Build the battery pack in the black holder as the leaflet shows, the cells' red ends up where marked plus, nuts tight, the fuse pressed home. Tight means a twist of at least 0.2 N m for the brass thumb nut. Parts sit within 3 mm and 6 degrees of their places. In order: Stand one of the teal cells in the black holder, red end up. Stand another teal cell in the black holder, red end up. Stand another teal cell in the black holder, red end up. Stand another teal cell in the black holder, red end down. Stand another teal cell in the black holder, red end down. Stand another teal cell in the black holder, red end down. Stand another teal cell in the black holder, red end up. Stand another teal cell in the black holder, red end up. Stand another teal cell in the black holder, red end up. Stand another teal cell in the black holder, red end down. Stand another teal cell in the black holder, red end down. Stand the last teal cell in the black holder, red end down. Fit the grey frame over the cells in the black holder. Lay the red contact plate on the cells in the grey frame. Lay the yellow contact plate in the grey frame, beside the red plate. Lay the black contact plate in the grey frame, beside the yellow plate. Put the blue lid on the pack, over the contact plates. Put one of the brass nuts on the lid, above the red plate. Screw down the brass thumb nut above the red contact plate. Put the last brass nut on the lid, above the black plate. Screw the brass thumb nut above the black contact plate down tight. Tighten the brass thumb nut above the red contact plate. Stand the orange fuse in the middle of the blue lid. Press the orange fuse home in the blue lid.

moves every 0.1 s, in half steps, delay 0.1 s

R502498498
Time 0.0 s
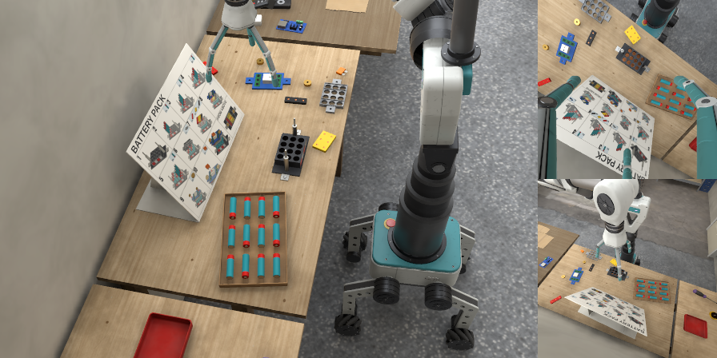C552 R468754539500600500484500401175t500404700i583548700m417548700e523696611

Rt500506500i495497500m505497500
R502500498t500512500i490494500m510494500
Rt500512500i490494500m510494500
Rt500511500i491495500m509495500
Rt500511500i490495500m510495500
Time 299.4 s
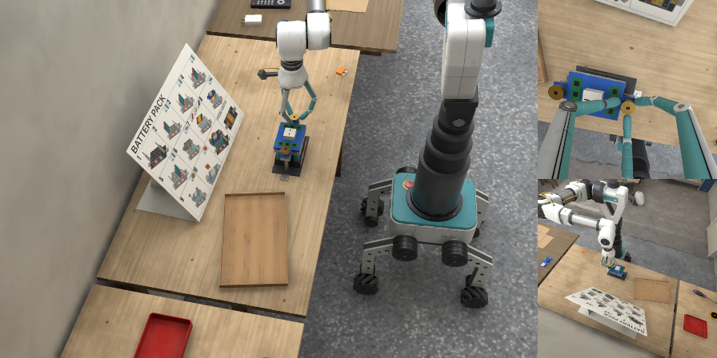C552 R497818556500600500550499586029t500479699i518511700m482510699e524735642

R502498498500490500500t500500501i499499500m501500500
R502498498500534500500t500500501i498499500m501500500e502492502
R502498498500576500500t500503500i495497499m505498499
R502498498500612500500
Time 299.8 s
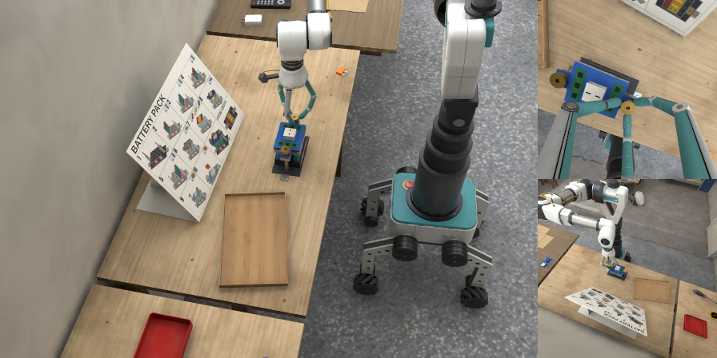C552 R498818556500600500539500592024t500482700i516509699m485509699e524736643

R502498498500636500500t500504499i494497499m505497499e502484496
R500498498500650500500i493498498m504496499
R502498498500654500500i493499498e504478498
R502498498500656500500
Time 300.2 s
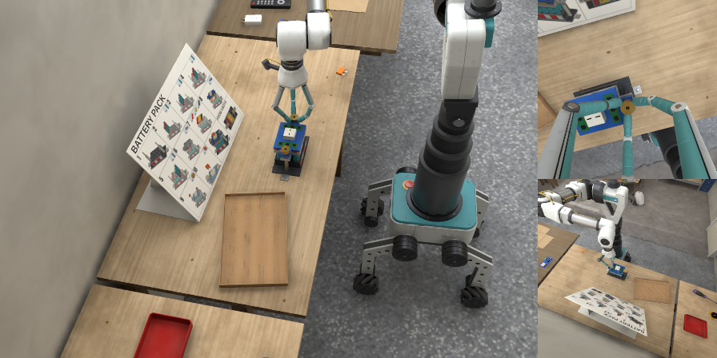C552 R497818556500600500591500541022t500483699i516507700m486509699e525733642

R502498498500656500500e506472496
R502498498500658500500
R502498498500658500500e506472494
R502498498500658500500
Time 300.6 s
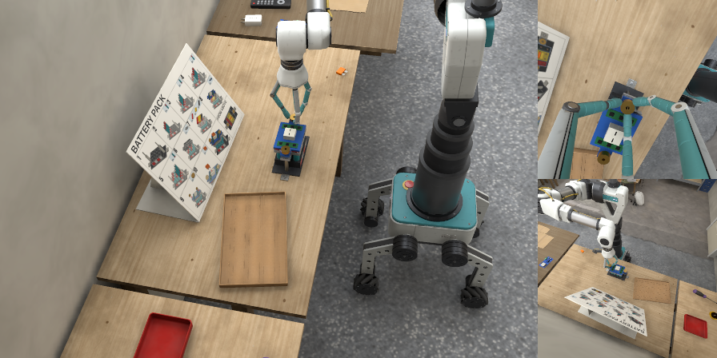C552 R497818556500600500590500456022t500483699i515508699m486509699e526729642

R502498498500656500500e506470494
R504498498500656500500
R504498498500658500500e509464489
R504498498500658500500
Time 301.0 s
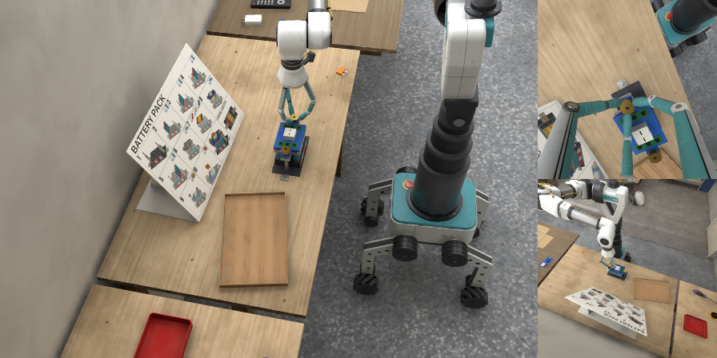C552 R497818556500600500534500406022t500482700i515508699m486508699e527724641

R502498498500658498500i494500499e509464483
R502498496500656498500
R502498498500656500500
R502498496500658500500t500503499i495501499m504496498e513460481
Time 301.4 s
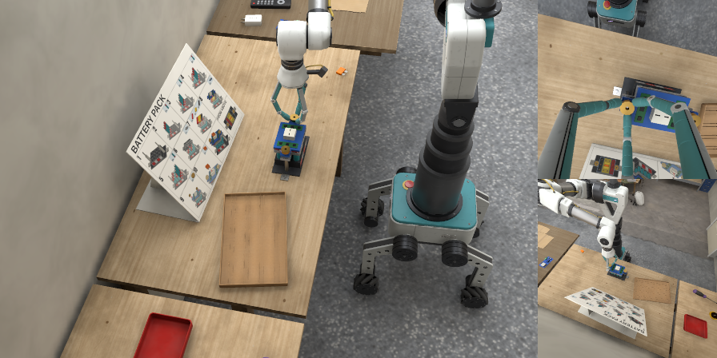C552 R498819556500600500440500420021t500483699i514508699m485509699e528718638

R502498498500658500500t500502499i496501499
R502498498500658500500
R502498498500658500500t500502499e516456471
R502498498500656500500i495500498m505495498
